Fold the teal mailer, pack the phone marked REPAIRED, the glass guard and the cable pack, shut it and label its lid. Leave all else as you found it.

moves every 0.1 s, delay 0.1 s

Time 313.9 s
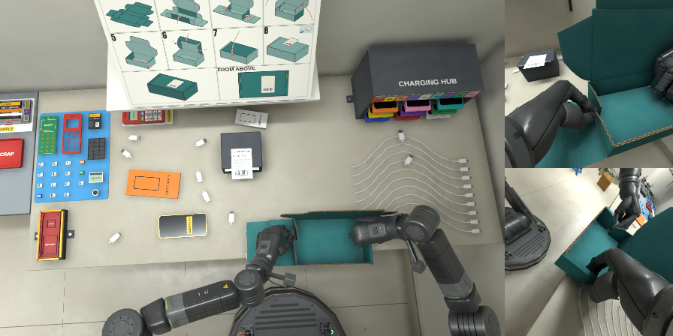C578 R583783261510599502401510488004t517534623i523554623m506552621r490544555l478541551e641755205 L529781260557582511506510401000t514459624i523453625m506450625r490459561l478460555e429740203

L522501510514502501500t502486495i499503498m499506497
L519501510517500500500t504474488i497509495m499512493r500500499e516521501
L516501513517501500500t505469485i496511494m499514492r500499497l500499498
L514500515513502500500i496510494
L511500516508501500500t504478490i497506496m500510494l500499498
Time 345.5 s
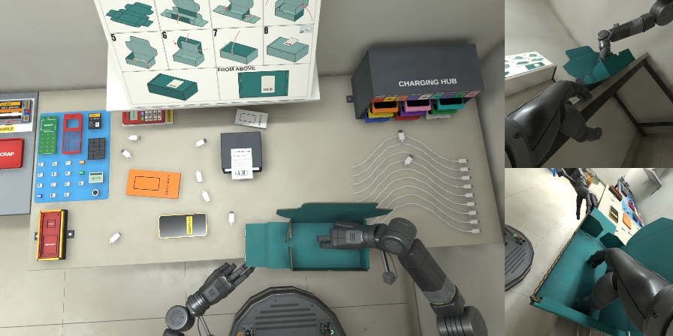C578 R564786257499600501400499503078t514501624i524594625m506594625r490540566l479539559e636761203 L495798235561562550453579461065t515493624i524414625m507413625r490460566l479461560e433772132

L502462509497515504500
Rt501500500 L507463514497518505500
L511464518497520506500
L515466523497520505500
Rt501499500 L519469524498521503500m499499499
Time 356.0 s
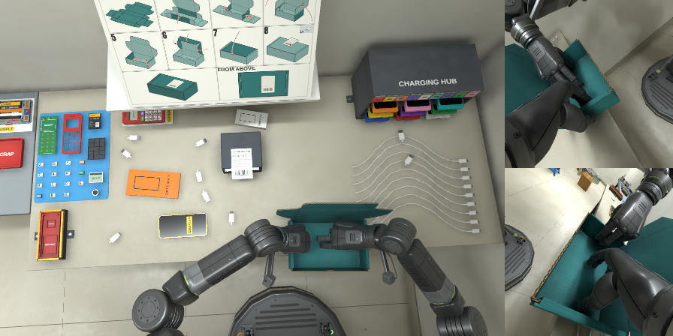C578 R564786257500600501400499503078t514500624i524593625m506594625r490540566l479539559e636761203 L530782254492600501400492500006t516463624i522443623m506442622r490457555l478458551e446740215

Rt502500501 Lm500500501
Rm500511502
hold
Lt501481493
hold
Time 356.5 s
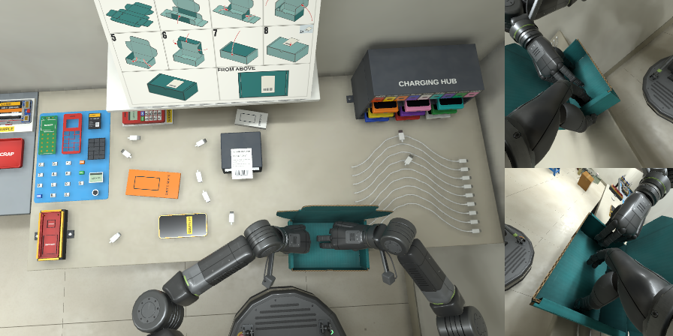C578 R564786257500600501400500503078t515500625i524593625m506594625r490540566l479539559e636761203 L530783255492600502400492501007t516464624i522443622m506442622r490457554l478458551e446741215

hold
hold
R499501500 L501512500
R499490500 L501510500
R499480500 L500508500497499499500
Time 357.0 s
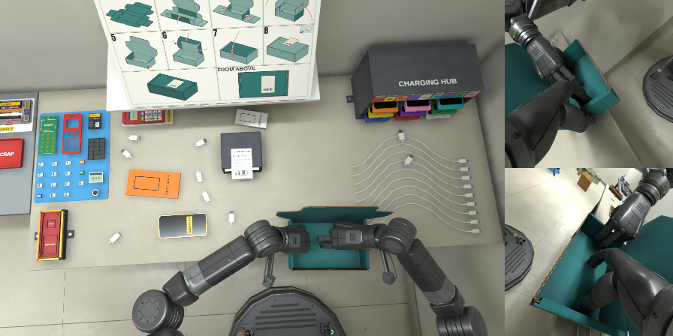C578 R565785256500600501400500503081t516500625i524593625m506599627r490540566l479539559e635761204 L530783255492600502400492501007t516464624i522443622m506442622r490457554l478458551e446741215

R500470501t499500499m500498499 L499506500i500501500
R504461500m501491499 L498504500
R509456498m501490499 L498503500
R521464497 L499503500t501485494i500504499
R532478497 L499503500t501484494i500506498m500503499
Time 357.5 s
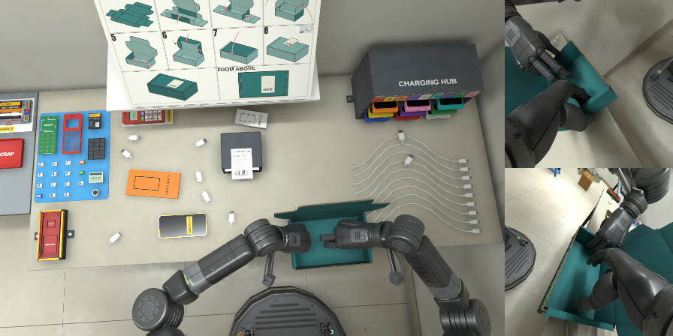C578 R566771257502600500400502503079t515501624i524593625m506597626r490540566l479539559e636756209 L530783255493600501400493500005t516460623i522440624m506441623r490457554l478458551e446741215

R538492496500498500500
R537502496500496501500
R524514497
R510523498
R500527499
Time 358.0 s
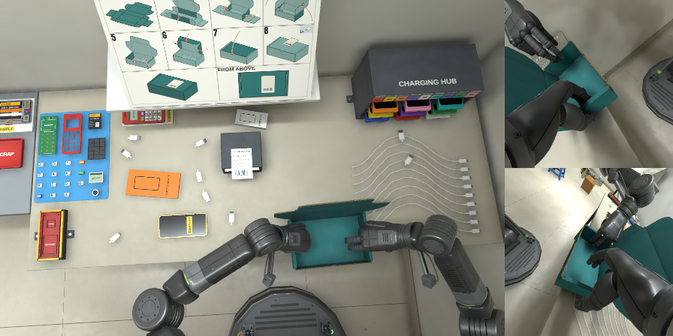C578 R581768255501600500400501500078t515500624i524593625m507594626r490540566l479539559e646752203 L530782255493600501400493500005t517460623i523440624m506441623r490457555l478458551e446741215

R498525500
R499519500
R499512500
R499505499
hold
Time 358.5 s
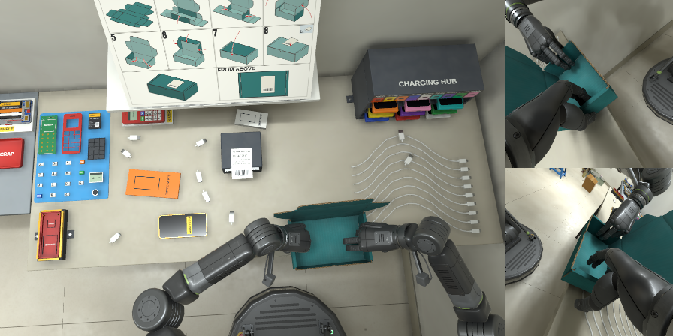C578 R582778255501600500400501500078t515500624i524593625m507594626r490540566l479539559e646755200 L530782255493600501400493500005t517460623i523440624m506441623r490457555l478458551e446741215

R499500499
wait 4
R498499499r499500501
hold
hold
hold
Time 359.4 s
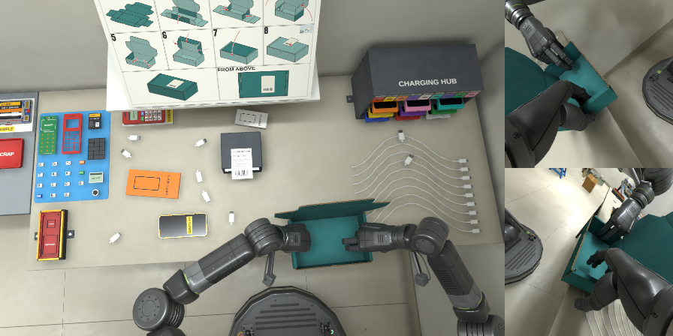C578 R581779255501600500400501500078t515501624i524593625m507594626r489540566l479539560e646756199 L530782255493600501400493500005t517460623i523440624m506441623r490457555l478458551e446741215

hold
Rt500503500i500498500r501501500 L498502499
Rt500507500i500494500m500496499r501500500 L498501499
L498500499t500486494m500502499
Rt500506500i500494500m500495500 L498499499t500486495
Rt500506500i500495500m500495500 Lm500501499
Rt500505500i500495500m500495500
R499499499t500505500i500495500m500495500
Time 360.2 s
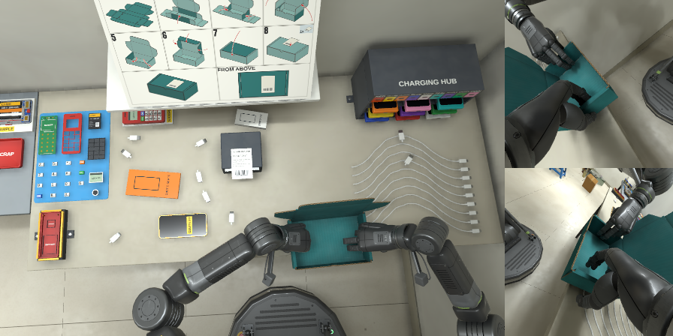C578 R581779255501600500400501500060t515511624i524584625m507587625r490540566l479539560e646756199 L530782255493600500400493500005t517460624i523440624m506440623r490457555l478458551e446741215

R499499500t500504500i500495500m500495500 L499500500
R500499506t500504500i500495500m500495500 L500500505
R500499513500499500500t500504500i500495500m500495500 L500500511499499499500
R501499521t500504500i500495500m500495500 L501500519
R501499526500498500500i500495500m500495500 L501500524500498499500
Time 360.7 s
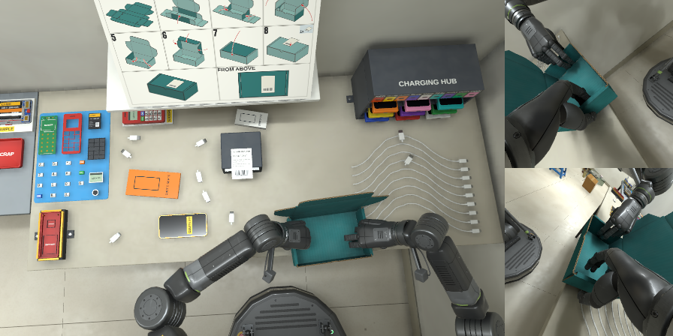C578 R581779258501600500400501499048t515516624i524577625m507580625r490540566l479539560e644755201 L530782258493600499400493500005t517460624i523439624m506441623r490457555l478458551e447741216

R502499530t500503500i500495500m500495500 L502500527500498500500
R502499531500498500500t500503500i500495500m500495500 L502500528500498500500t500488495m500501500
R502499530500498500500t500503500i500495500m500495500 L503500528500498500500
R501499529501498500500t500504500i500495500m500495500 L502500526500498499500
R501499525501498499500i500495500m500495500 L502500522500498499500e515493508
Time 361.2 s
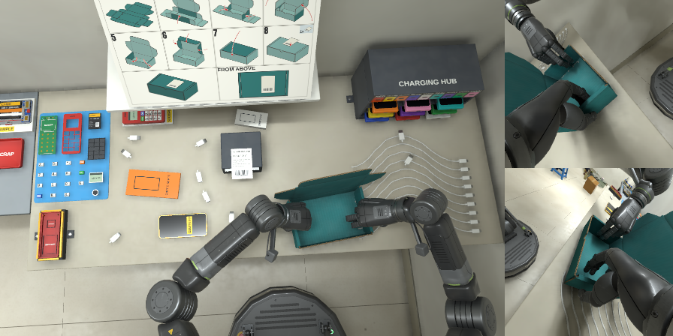C578 R582779273501600499400501496036t515520624i524569625m507572625r490540566l479539560e637752210 L531782271493600499400493497005t517460623i523439624m506441623r490457555l478458551e454739220

R501499519t500504500i500495500m500496500 L501500518
R500498511t500504500i500495500m500495500 L500500511500499500500
Rt500504500i500495500m500496500
Rt500504500i500495500m500495500
Rt500504500i500495500m500495500
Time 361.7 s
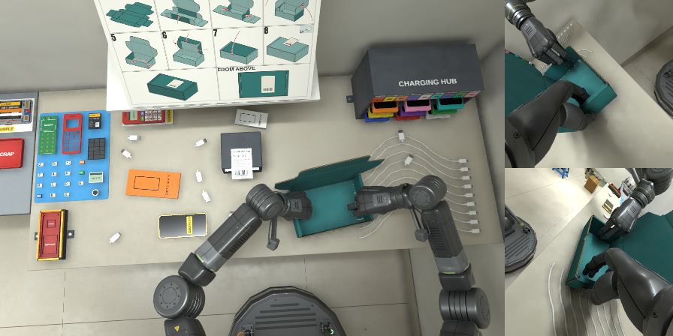C578 R583779280502600500400502494024t515525624i524562625m506565625r490540566l479539560e633749216 L532782277493600499400493495005t518460623i523439624m506441623r490457555l478458551e459737222

Rt500499500i500495500m500495500
Ri500495500m500495500 Lt498487495i499508498
R499499499i500495500m500495500
Ri500494500m500495500
Rm500495500
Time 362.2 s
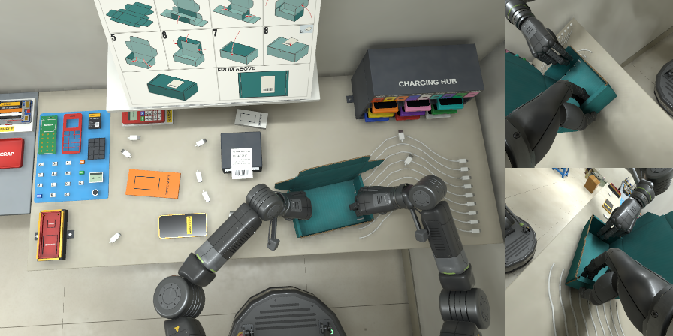C578 R583779280502600500400502494017t515524624i524554626m506558625r490540566l479539560e633749216 L532782277493600499400493495005t518460623i523439624m506441623r490457555l478458551e459737222

R500499498t500502500i500514500m500510500 L499499499500501500500t499485494i499509497m500502499
R501498496t500498500i500517500m500516500 L499499500500503500500
R501498494 L499499500500506500500t499484494m500503499
R501497493500501500500t500498500i500509499 L499499499499509499500
R501498493 L500499499500510499500
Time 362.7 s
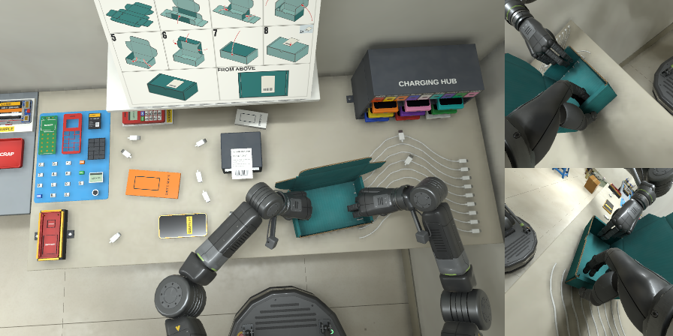C578 R583778278502600500400502494031t515523624i524568626m507570625r490540566l479539560e633750215 L532782277493600500400493500005t518460623i523439624m506441623r490457556l478458551e459737223

R502497493i500502500 L500499499500511500500
R501497493 L500499499500510500500
R501497493500501500500 L500499499500509500500
R501498494 L500500499500506500500
L500500499500504500500
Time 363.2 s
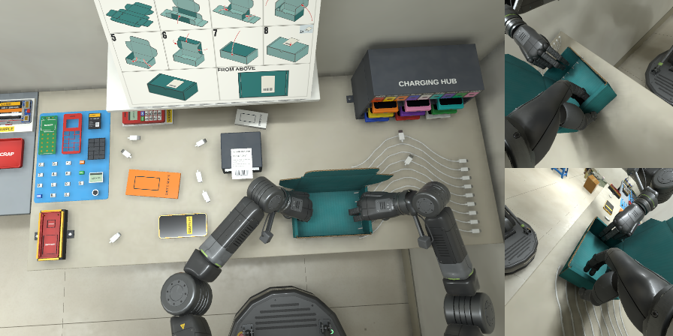C578 R584778276502600500400502496033t515523624i524571626m507571625r490540566l479539560e636750213 L532782277494600501401494516005t518460624i523439624m506441623r490457556l478458551e463736224

hold
Lt498485494i498510497m500502500
hold
hold
R499487499 Lt499491497i500506498m500501499
R499476499 Lt500499500i501500500m500500499
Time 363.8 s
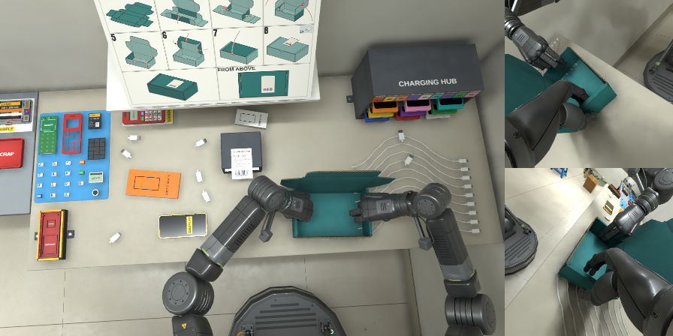C578 R585778275502600500400502496033t515523624i524571626m507571625r490540566l479539560e636751212 L532782277494600501402494518005t517460624i522439625m507441623r490457556l478458551e464736224

R499467499 Lt500501500i501499500m500499500
R501468498500501500500 L499499499t500501500i500498500m500498500
R508472496498505501500 L498498499t500502500i500498500m500497501
R517478494496510501500 L498495499t500502500i500497500m500497500
R523482492495514502500 L499492499t499512500i500491500m500491501r500502502l500501501
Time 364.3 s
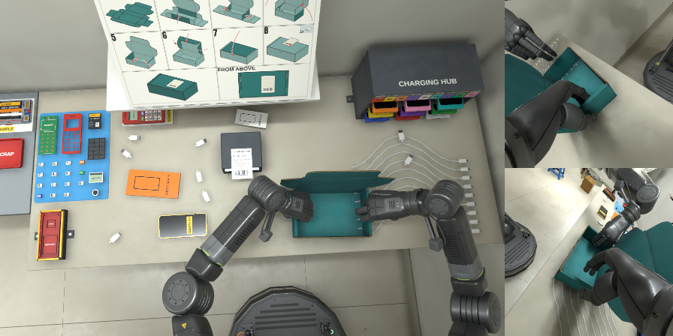C578 R586764274501600499400501500033t515523624i524571626m507571625r490540566l479539560e637746214 L532782277494600501402494518010t518463624i523436625m507439623r490457556l478458551e464736224

R523484492495514502500 L500490499t498514500i500489500m500489501r500501504l501502505
R515489494497509501500 L500492499t498513500i500492500m500492501r500503505l500501504
Li500498500m500496501r500501506l501502504
Lt499503500i500502501l501501505
R498499499 Lr500499503l501501504
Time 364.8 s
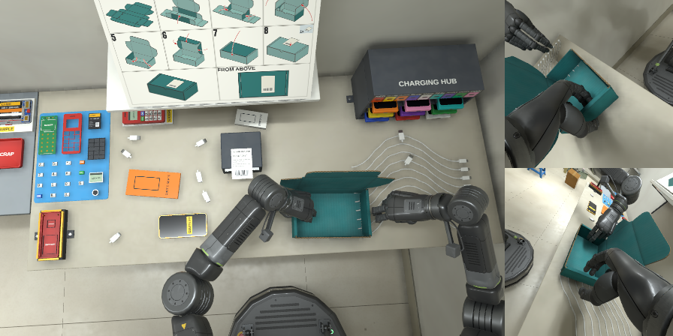C578 R594759272498600493401499515033t515523624i524571626m507571625r490540566l479539560e644744211 L532780277494600501402494518035t516477624i523427625m507428625r490460562l478460556e464735225

Lr500500502l500500502
Lr500500502l500500501
hold
R500498498 L499498497
L498497497
hold
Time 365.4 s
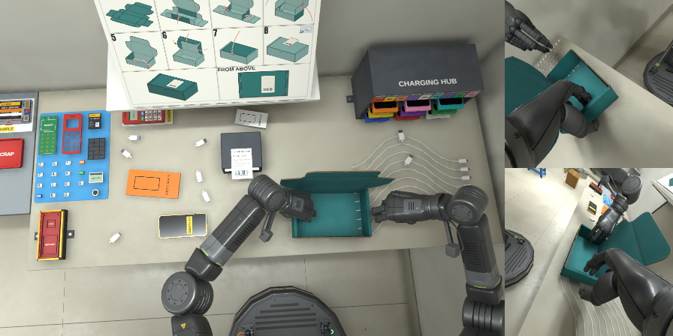C578 R594759272499600493401500515033t515523624i524571626m507571625r490540566l479539560e644744211 L532779277494600501402494518035t515478624i523429626m507428625r490460566l479461559e464735225

hold
hold
R507497499496511504500 L499487499
R516494499493522508500 L499475499
R523492499491529511500 L500464499
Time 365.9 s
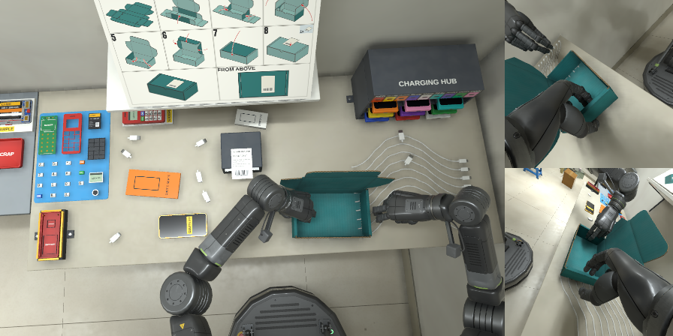C578 R595759272495599491403497523033t515523624i524571626m507571625r490540566l479539560e644745210 L531777277494600501402494518035t515478624i523429626m507428625r490460566l479461559e463734225

R523492498491529511500 L498465498500498500500
R523493499490530511500 L487472496500487499500e477489496
R522494499490530511500 L473482492500475499500
R521493498490529511500 L464489489500467498500
R521493497491528511500 L463490488501466498500
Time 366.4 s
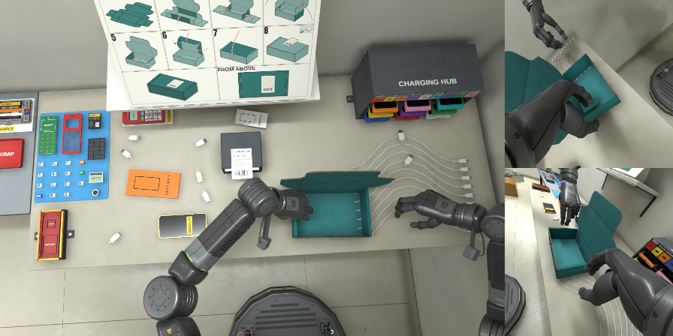C578 R606756272470594483427489567033t515523624i524571626m507571625r490540566l479539560e653747199 L526764275494600500400494497035t515478624i523429626m507428625r490460566l479461559e455729224

R522493497491528511500e513504474 L464490489501465498500
R523494498490529511500 L465491489500465498500
R523494498490529511500 L465491489500465498500
R522494497490529511500 L465491489500466498500
R521494496491529511500 L464490488501466498500
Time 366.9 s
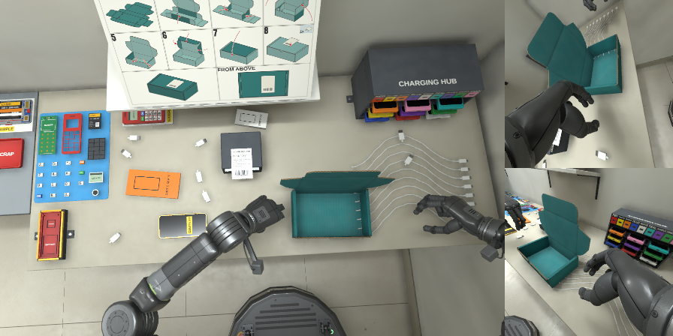C578 R616753271447584489468492594033t515523624i524571626m507571625r490540566l479539560e660748186 L509760270498600499418498443035t515478624i523429626m507428625r490460566l479461559e433729211

R519494496491527510500 L466490489501468498500
R513495497494518506500 L477493493500478499500
R505497499497508503500 L490497497
hold
L500500500500500500500
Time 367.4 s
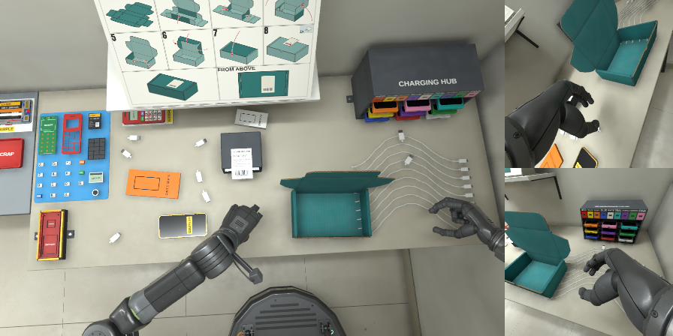C578 R622751270435576499499500600033t515523624i524571626m507571625r490540566l479539560e664747176 L498757266500600500444500417035t515478624i523429626m507428625r490460566l479461559e423727202

hold
hold
Lt500501500i501498500
Lt499508501i500490501m499495501r499500503l500500501
Lt499520501i499481501m499483502r499498527l501502514
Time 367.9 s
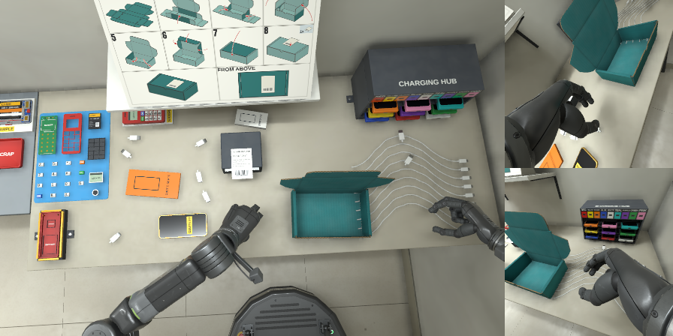C578 R622751271435576499498500600033t515523624i524571626m507571625r490540566l479539560e664747176 L499757266500600500444500417036t515479624i524428626m507428625r490460566l479461559e423728202

Lt500527500i498472499m498475502r497474551l499491538
Lt501526498i498475498m498473500r497444551l494459547
Lt501517497m498481498r498443530l491438530
Lt500508498r500461507l494448508
Lm500496499r501480498l499472495
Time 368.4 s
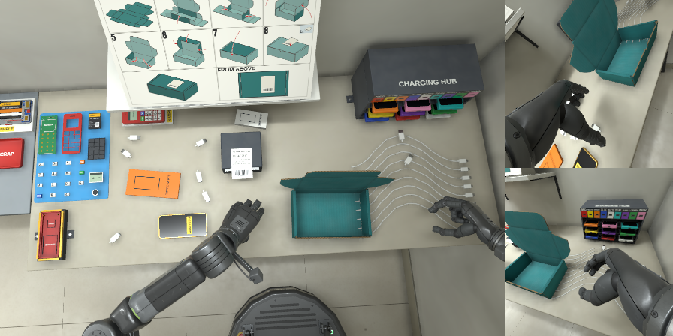C578 R622751271435576499498500600033t515523624i524571626m507571625r490540566l479539560e664747176 L499757266500600500443500418096t515511623i522395625m504396626r487408623l472415609e423728202

Lr500489498l501488495
hold
Rt500497501i500504501m500501500
Rt500487502i499514502m500509502r500497509l501499503
Rt500475501i498527501m499520502r498509538l501499522
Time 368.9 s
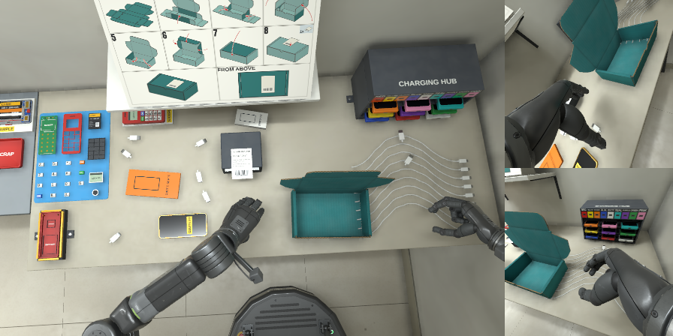C578 R622751271435576499498500600036t515521625i524573626m507572625r490540566l479539560e664747176 L499757266500600500443500418096t515512623i521396625m504394625r487393621l472396603e423728202

Rt501473499i497528498m498524502r495541554l497520545
Rt500477497i498518497m498525499r496565544l491553543
Ri499510497m498517498r499558519l491560523
Rr502528503l496544500
Rr501512498l500520493
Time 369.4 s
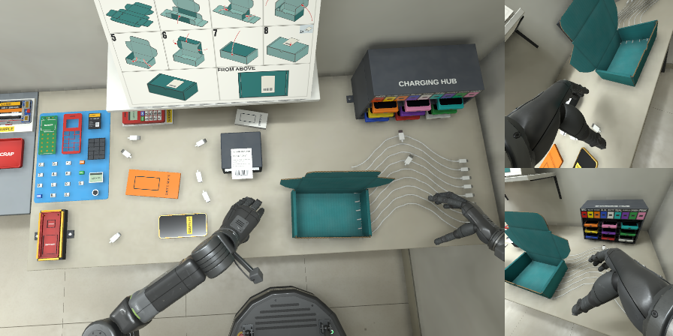C578 R622751271435576499498500600096t515489623i521604625m504604626r487600623l471591609e664747176 L499757266500600500443500418096t515512623i521396625m504394625r487393621l472396602e423728202

Rl501509495
hold
hold
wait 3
Rt500508501i500492501m500496499r500496500l500495502 L483501501500494500500t500492502i500505501m500504500r500506500l500503502
Rt500514501i500486501m500491499r500490500l500491504 L466503504500488500500m500505500
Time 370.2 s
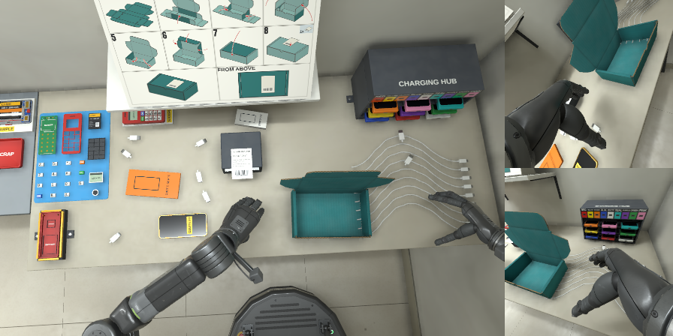C578 R622751271435576499498500600096t515488623i521606624m504606626r487607622l473601604e664747176 L499757266500600500443500418096t515512623i521396625m504394625r487393621l472396602e423728202

Rt500515501i500485501m500489500r500489500l500489505 L451507506501482500500t500493501i500504500r500506500l500503502
Rt500512500i500488500m500487500r500489500l499488502 L446511507501480499500i500499499m500505500r500504500l500503502e479496473
Rt500512500i500488500m500487500r500489500l499488501 L442515506501478500500
Rt500513500i500488500m500488500r500489500l500490500 L442518505501477500500i500496498
Rt500513500i500488500m500488500r500489500l500490499 L444520502501478500500t500497501i500493498m499500500
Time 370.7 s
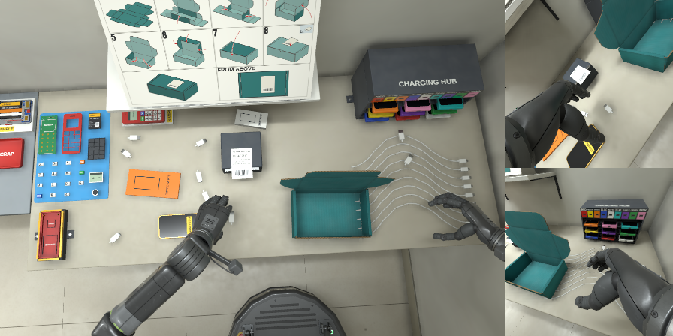C578 R622751271435576499498500600066t515507624i521586625m504590625r487592622l473583610e664747176 L478761269501600500468501405086t515504624i521405627m504401625r487401621l472401605e414726191

R500499499t500511500i500488500m500488500r500488500l500490500 L446521500501479500500t500492501i500496499m500501500
Rt500509500i500489500m500488500r500488500l500496500 L451519498501481500500t500501500i500496498
Rt500508500i500495500m500489500r500488500l500496500 L458517497501483500500
Rt500502500i500496500m500495500r500494500 L473511497501489500500
Rt500503500m500496500r500494500l500498500
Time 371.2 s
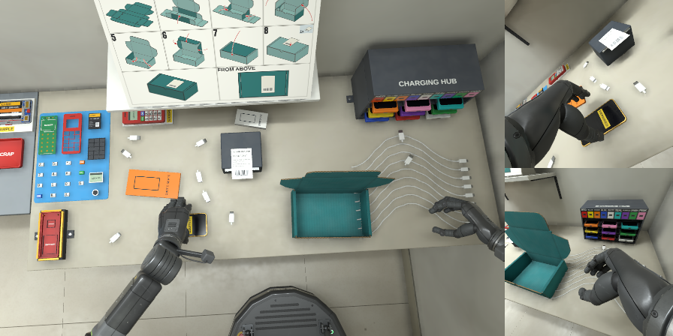C578 R622751270435576499498500600032t515523625i521569625m504572625r487573622l472572609e664747176 L453771270501600502501502400084t515502625i521404627m504402625r487402621l472401605e408726179

Rt501505499i500495499m500499500 L499500500i500496498
Rt500502500i500499500m500498500 Li500496498
Rt500505499i500498500 Lt500496501i500494498m500501500l500498499
Rt500499500i500502500 L500499499t500489501i500497499m500503500
Rt500499500 Lt500484501i501500500m500504500
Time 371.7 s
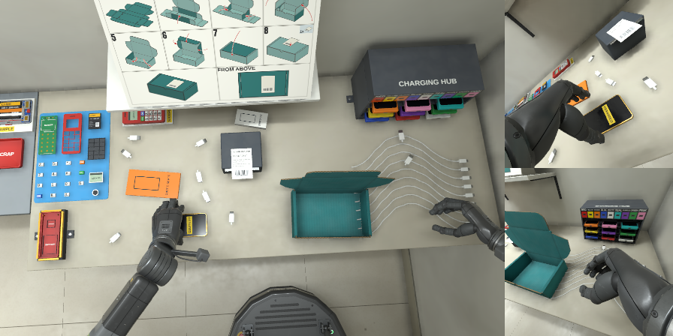C578 R622751270435576499498500600024t515527624i521566625m504568625r487568622l472570609e664747176 L450772269501600503505503400085t515504625i521405627m504402625r487402621l472401605e408726177

R500499500i500502500 Li500501500
Lt500509499i500496498m500497500l500502501
Li500492497
hold
hold
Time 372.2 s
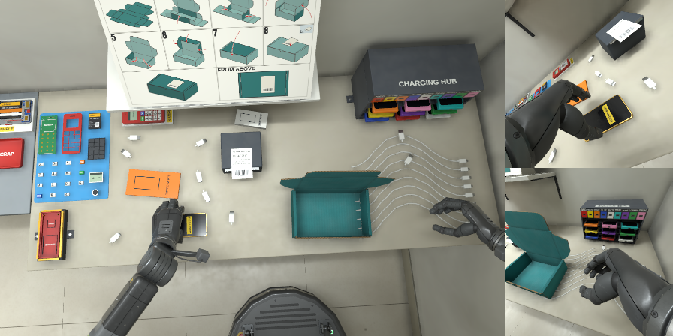C578 R622751271435576499498500600026t515527624i521567625m504567625r487568622l472570609e664747176 L450772269501600503505503400079t515499625i520407628m504403625r487402621l472401605e408726177

hold
L498510500
L496520499500499500500
L495528499
L495526499
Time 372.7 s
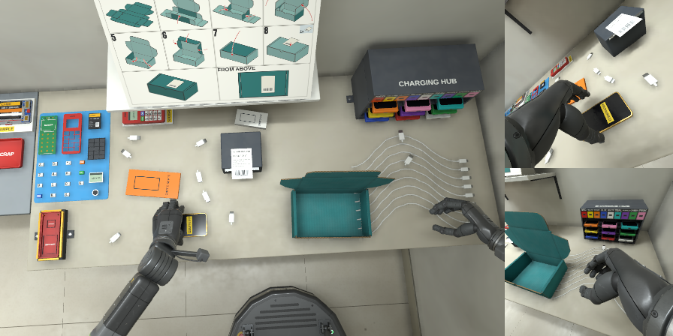C578 R622751271435576499498500600026t515527624i521567625m504567625r487568622l472570609e664747176 L449779269501600503506502400086t515504625i521404627m504402625r487402621l472402605e408728176

L496521500
L498515499
L500511500
L500509499
L500506499
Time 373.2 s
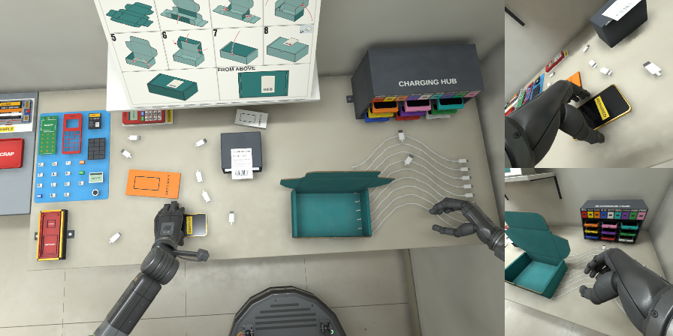C578 R622751271435576499498500600026t515527624i521567625m504567625r487568622l472570609e664747176 L449786269501600503506503400086t515504625i521404627m504402625r487402621l472402605e408730176

Lt500501500e500497501
hold
L499502499
Li500494499
R499499500 Lt500496500i500497499m500505500r500505500l500502501
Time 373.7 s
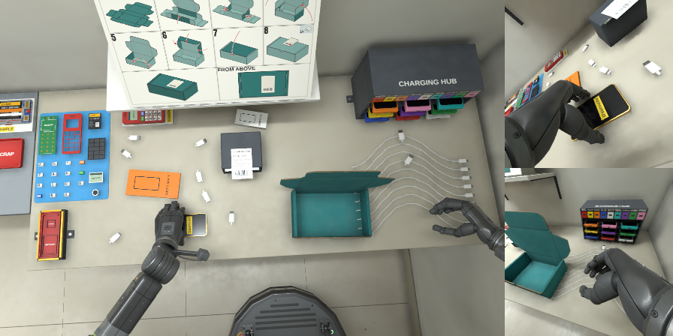C578 R622751271435576499498500600026t515527624i521567625m504567625r487568622l472570609e664747176 L449787269501600502506502400087t515504625i521404627m504402625r487402621l472402605e408730176

Lr500506500
Li500503500m500505500r500506500l500502501
Lt500495500i500503499m500505500r500506500l500503501
Lt500494500m500505500r500506500l500504502
Li500503499m500505500r500506500
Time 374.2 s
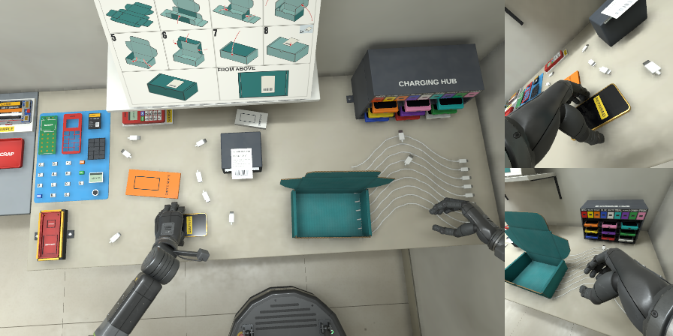C578 R622751271435576499498500600026t515527624i521567625m504567625r487568622l472570609e664747176 L449787269501600502506502400083t515504624i521404626m504408625r487410621l472405607e408730176

Lt500493500i500505500m500505500r500506500l500504502
Lt500492500i500506500m500505500r500501500l500509501
Lt500492501i500506500m500505500l500504501
Lt500492501i500506500m500505500l500505500
Lt500492501i500506500m500505500l500504500
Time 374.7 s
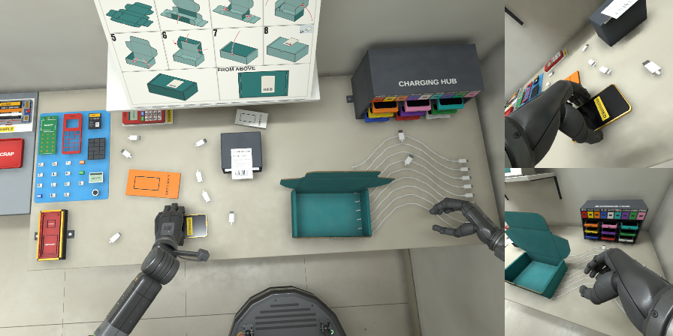C578 R622751271435576499498500600026t515527624i521567625m504567625r487568622l472570609e664747176 L449786269501600502506502400070t515499624i521412625m504415625r487414621l472413609e408730176

Lt500493500i500506500m499500500
Lt500498500i500505500m500499500l500505500
Li500501500m500501500r500501500l500502500
Lt501489501i500505500m500504500
Lt501479500i500509500m500506499r500503500
Lt501472499i500512499m500507499r500504500
hold
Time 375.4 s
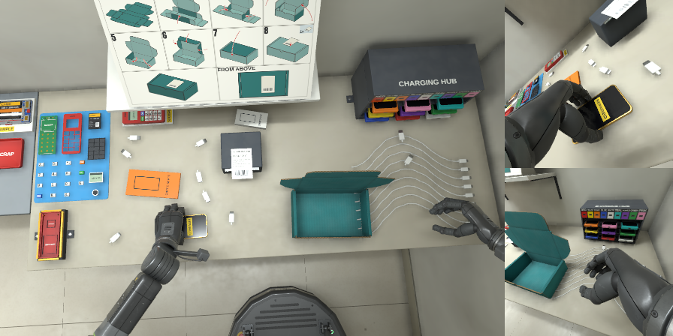C578 R622751271435576499498500600026t515527624i521567625m504567625r487568622l472570609e664747176 L449786269501600502506502400066t515498624i521417625m504417625r487415621l472419609e408730176

Lt501473498i500513499m500507499r500503500l500501500
Lm500508499r500503500
hold
Lr500503500
hold
L499501500
L499497500
L499492500
L499485500
L500479500
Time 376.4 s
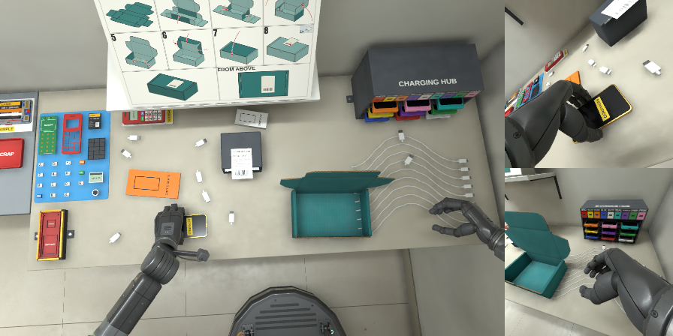C578 R622751271435576499498500600026t515527624i521567625m504567625r487568622l472570609e664747176 L448786269501600502506502400065t515496624i521417625m504417626r487419621l472420609e408730176

L500474500
L500474500
L500481500
hold
hold
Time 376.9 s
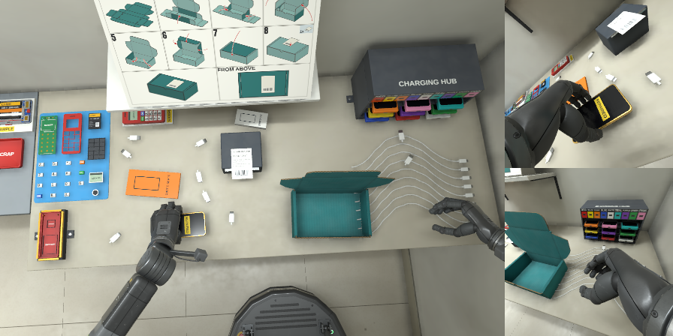C578 R622751271435576499498500600026t515527624i521567625m504567625r487568622l472570609e664747176 L448776269501600503506503400065t515496624i521416625m504417626r487419621l472420609e407727176

hold
hold
hold
L500499500
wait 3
L514496500
L529493500
L542490500500500500500
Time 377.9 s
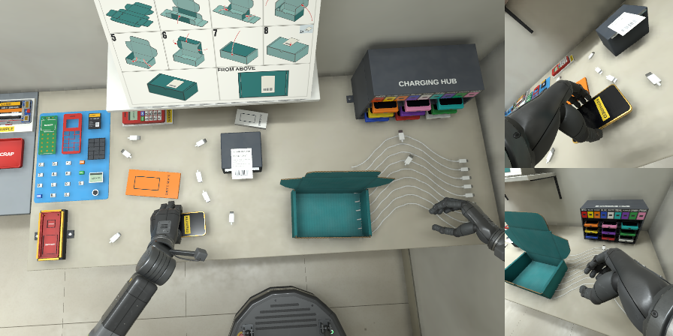C578 R622751271435576499498500600026t515527624i521567625m504567625r487568622l472570609e664747176 L449776269501600503506503400065t515496624i521416625m504417626r487419621l472420609e408727177

L545489501
L548488501
L551489501e521507533
L554489501500501500500e525506536
L557490502e529507538
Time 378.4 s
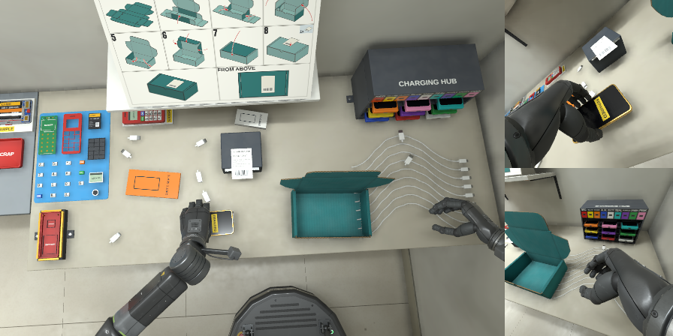C578 R622751271435576499498500600026t515527624i521567625m504567625r487568622l472570609e664747176 L471771270500600503506503400065t515496624i521416625m504417626r487419621l472420609e415732189

L559490503500502500500e534508539
L560491503e538507539
L560491503500502500500e542505538
L560491503e546504536
L561492503e548502533
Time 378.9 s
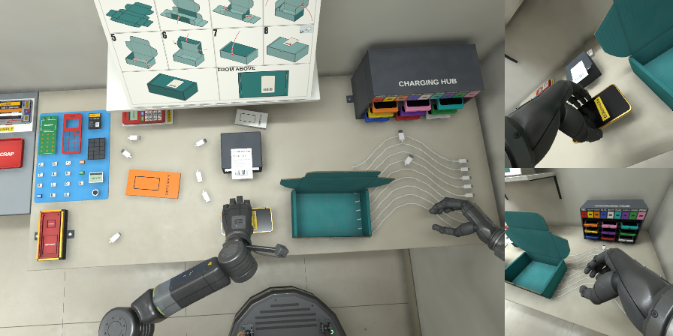C578 R622751271435576499498500600026t515527624i521567625m504567625r487568622l472570609e664747176 L499767272500600502504502400065t515496624i521416625m504417626r487419621l472420609e431735208

L560492504500501500500e550500530
L559494503t499474498m501509498e550499526
L557494502e550498522
L555495501501501499500e549498518
L553496501e548497515
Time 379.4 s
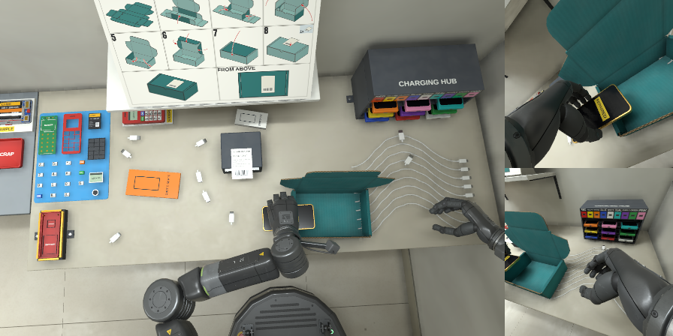C578 R622751271435576499498500600026t515527624i521567625m504567625r487568622l472570609e664747176 L528764274500600502502502400065t514496624i521416625m504416626r487419621l472420609e455735222

L550496501t502475498e547496512
L547496501500501500500e546495509
L543497500e542495506
L538497500e538495504
L524498500e524496502
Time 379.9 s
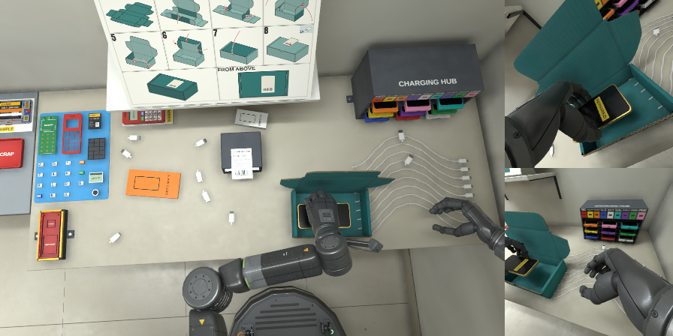C578 R622751271435576499498500600026t515527624i521567625m504567625r487568622l472570609e664747176 L552764275500600502501502400065t514496624i521416625m505416626r487420621l472420609e477733228

hold
hold
Lt503475498r500502500
hold
hold
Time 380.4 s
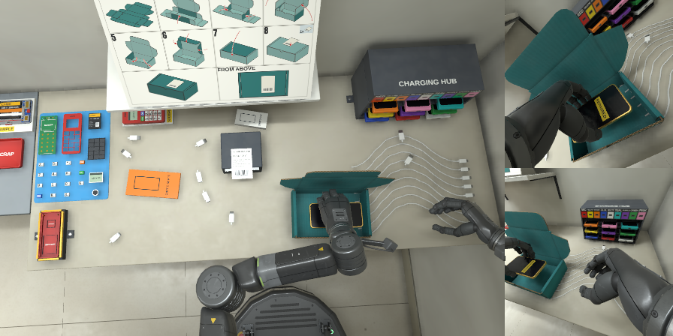C578 R622751271435576499498500600026t515527624i521567625m504567625r487568622l472570609e664747176 L558763276500600502501502400065t514496624i521416625m505416626r487420621l472420609e483732228

L500509499
L500521500
L499529501
L499529502
L499528502
